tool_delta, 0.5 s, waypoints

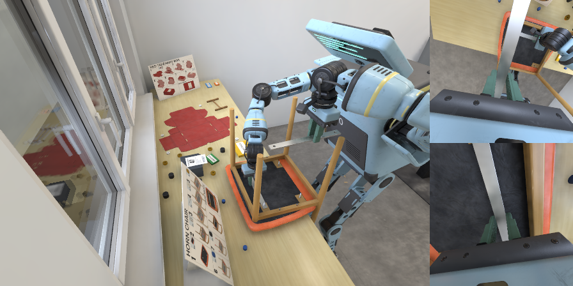R 138 893 788, 0 100 0, -97 0 -23, 21. L 300 479 614, 0 100 0, -26 0 96, 21. Base. Camera 945, -4 62 78, 100 6 0

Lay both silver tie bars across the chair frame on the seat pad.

R500499500499499500513 L500500500500500500479 B500500500
